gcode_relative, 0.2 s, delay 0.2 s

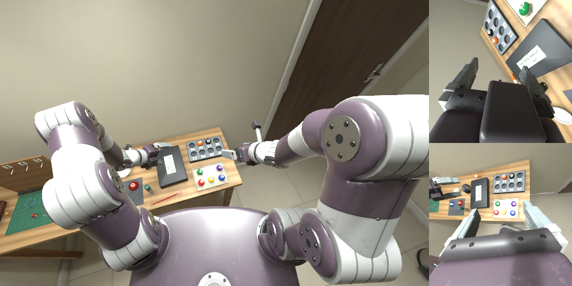R 363 -91 365, 54 42 -73, 41 -89 -21, 94. L 436 231 226, 53 -48 -70, -45 54 -71, 94. Base. Camera 13 -1 923, 57 -1 -82, -2 -100 0

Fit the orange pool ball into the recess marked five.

T2 G91 G1 X27.7 Y-15.2 Z-19.0 A-4.8 B10.1 C11.6 S94.0
